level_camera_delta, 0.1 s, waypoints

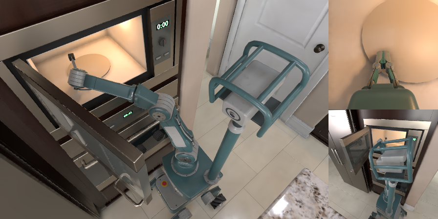R -427 704 754, -36 60 71, 89 0 45, 0. Base. Camera 2029, -1 79 61, 100 1 0

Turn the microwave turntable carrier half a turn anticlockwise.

R504506499500500499501 B500501500
